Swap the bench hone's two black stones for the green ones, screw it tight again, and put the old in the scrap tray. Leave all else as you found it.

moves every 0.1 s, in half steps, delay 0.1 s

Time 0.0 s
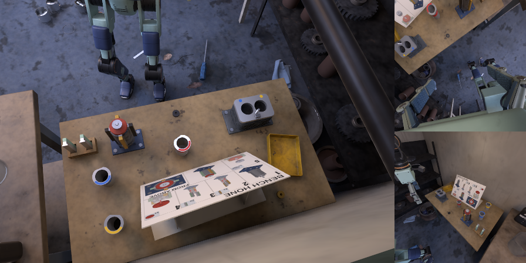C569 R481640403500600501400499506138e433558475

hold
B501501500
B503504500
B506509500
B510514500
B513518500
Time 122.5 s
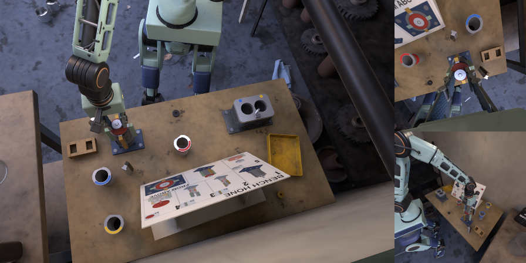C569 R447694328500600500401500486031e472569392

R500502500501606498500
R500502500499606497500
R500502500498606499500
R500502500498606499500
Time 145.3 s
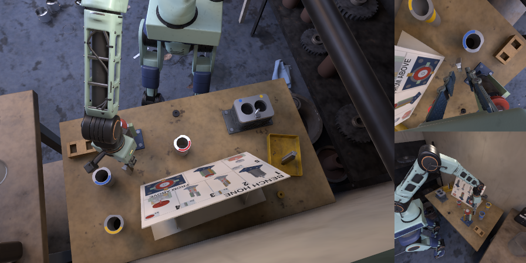C569 R454710303500600500407500538032e465586372

hold
hold
R500508500
R500516500500502500500
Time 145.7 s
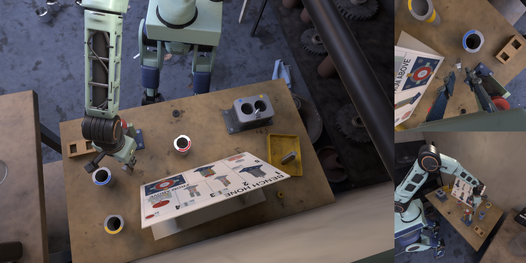C569 R454710303500600500407500538032e465586372

R501528498
R503534499500502500500
R501530498
R502520501
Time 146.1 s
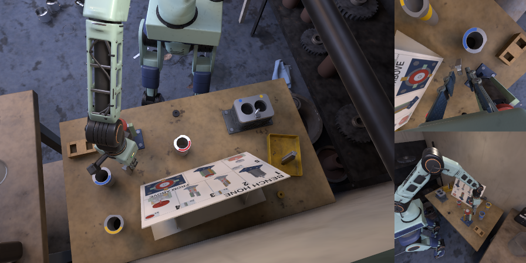C569 R454716303500600500408500539032e465589369

R500510500
hold
hold
R500498500500500500468
hold
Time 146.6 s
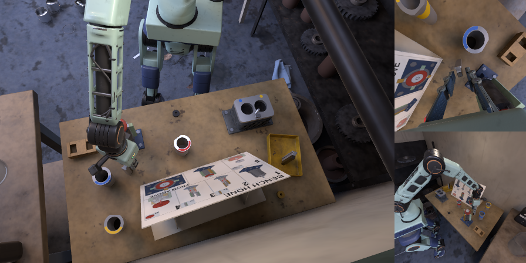C569 R454718303500600500408500539032e465590368

hold
hold
hold
hold
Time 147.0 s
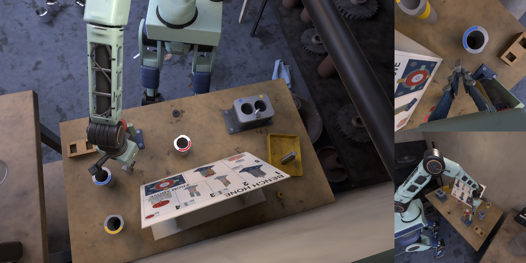C569 R454718303500600500408500539012e465590368

hold
hold
R500486500
R507468500
R533448500
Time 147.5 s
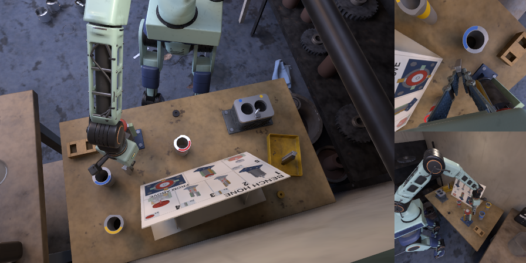C569 R454717303500600500408500539011e465589369

R563442503
R589450504
R604466506
R609478505
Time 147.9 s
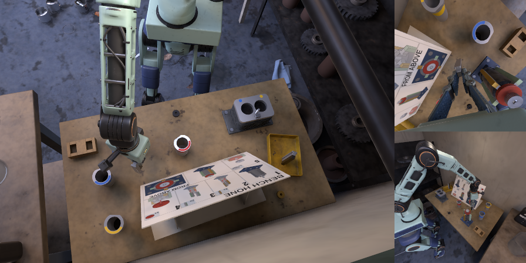C569 R467706304500600500408500539011e472582373

R612484505e545488504
R612486505e542492502
R612486505
R615486507
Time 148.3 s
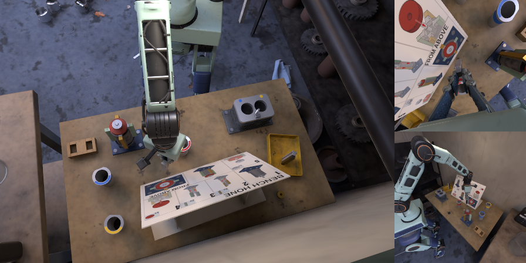C569 R490702305499600500408499539011e483579374

R613486507
R612486509
R614484513
R612486516
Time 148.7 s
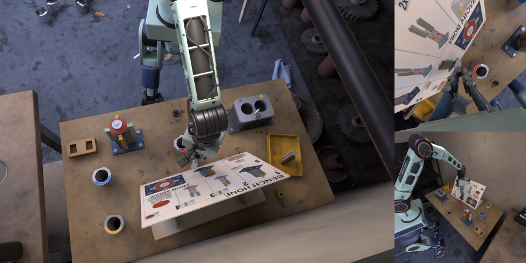C569 R515699306499600500408499539011e494579374

R611486521
R609486524
R609484527499500497500
R608486533
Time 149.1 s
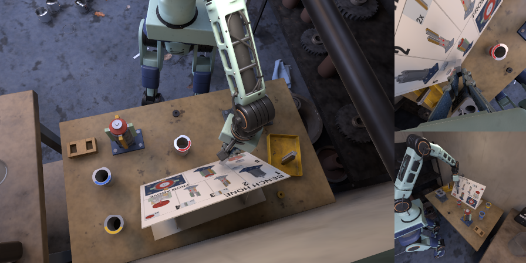C569 R539697310499600500408499539011e505579375

R605486533
R608486536e543510504
R610484537
R607486535
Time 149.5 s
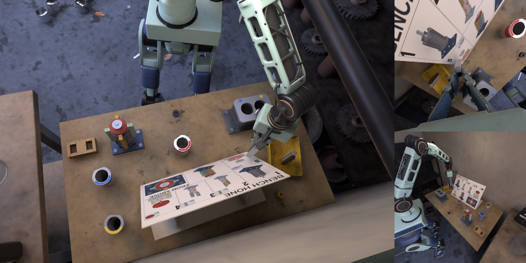C569 R562694317499600500408500539011e515580377

R606490536
R604500535501500498500
R602516534
R583544526
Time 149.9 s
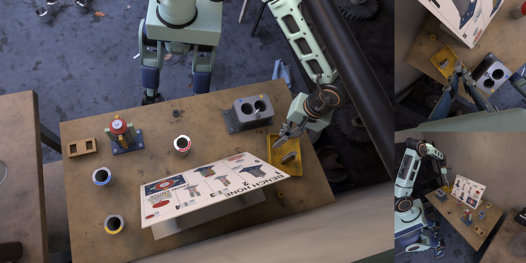C569 R585692325499600500408499539011e526585378

R559564520
R529560510
R509544504
R498522499
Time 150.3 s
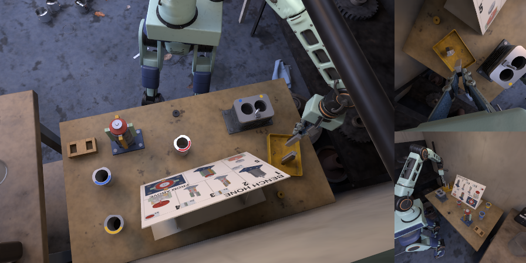C569 R599704329499600500408499539011e536594376

R498508499
hold
R500500500
hold
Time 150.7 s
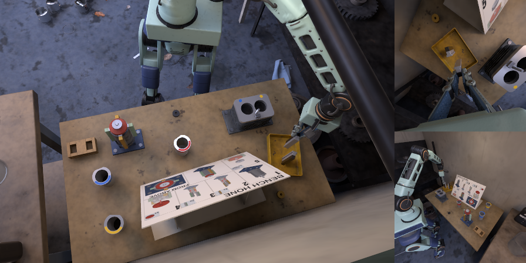C569 R599707329500600500408500539011e537595376

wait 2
R500514500
R500530500
R500542500
R500540500
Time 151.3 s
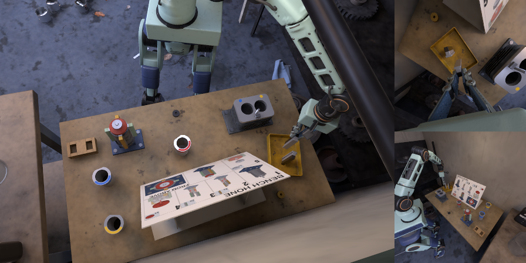C569 R599710329500600500408500539011e538596375

R499532502
R500520500
R500508500
hold
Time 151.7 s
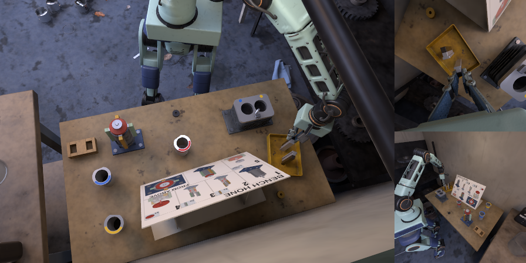C569 R599717329500600500408500539011e539600373

hold
R498506499500500500517
hold
R500504500
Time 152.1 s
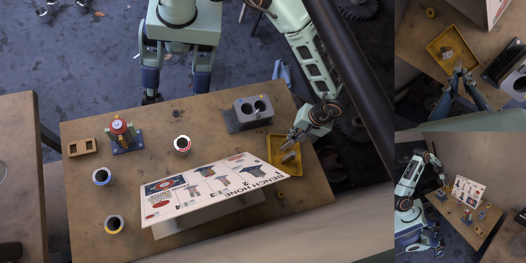C569 R598717329500600500408500539016e539599374

R500496500
R500484500
R500468500500500500540
R499442502500500500540
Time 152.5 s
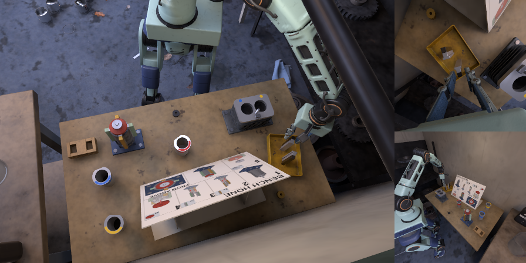C569 R598715329500600500408500539030e539599374

R497418505500500500540
R482408517502500501540
R468414530502500501540e458440530
R457426543e451434537
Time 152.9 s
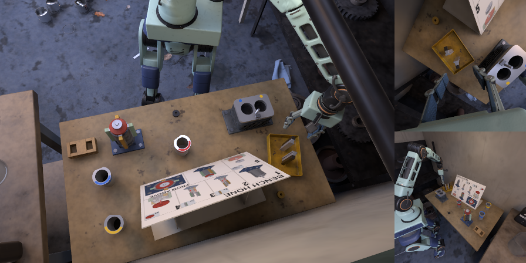C569 R596698331500600500408500539081e535590378

R451446549e454440541
R458466542
R473482526
R488494511
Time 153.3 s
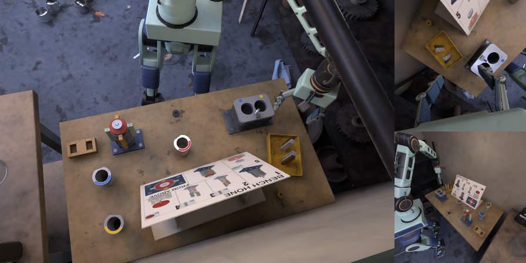C569 R587688341500600499408501539100e525578387

hold
hold
hold
hold
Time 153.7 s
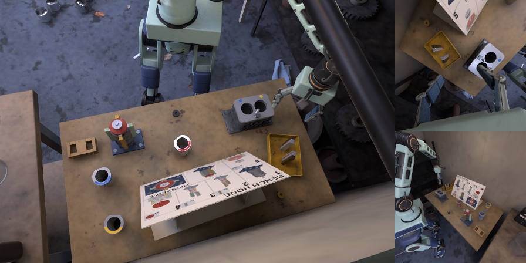C569 R586687341500600500408500539100e524576388

hold
hold
hold
hold
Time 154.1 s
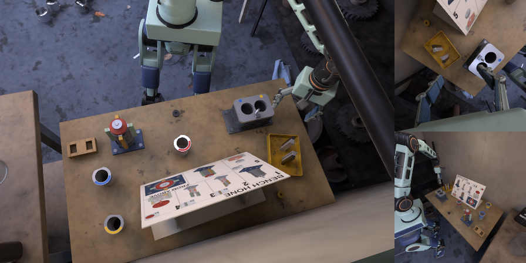C569 R586687341500600500408500539100e524576388

hold
hold
hold
hold
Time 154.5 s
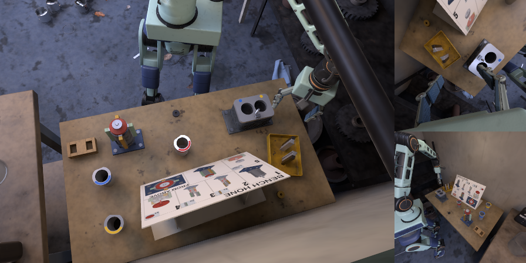C569 R586687341500600500408500539100e524576388

done
